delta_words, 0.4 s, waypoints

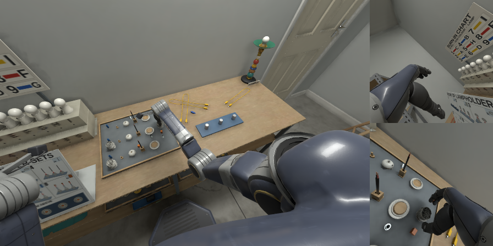R -164 637 515, 0 100 0, -35 0 94, 57, tips 15 11 124, 24 82 125, 6 83 126, -10 40 66, -21 39 59. L -561 322 91, -78 62 5, 59 77 -25, 96, tips 15 12 123, 21 -106 124, 4 -106 125, -13 -107 122, -28 -104 102. Base. Head -22 52. Camera 714, 0 79 61, 100 0 0

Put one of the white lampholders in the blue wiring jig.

R right 2 down 29 away 1 tipaway 0 close 1t500500500i500500500m500500500r500501500l500499499 L right 0 B500500500 E500500
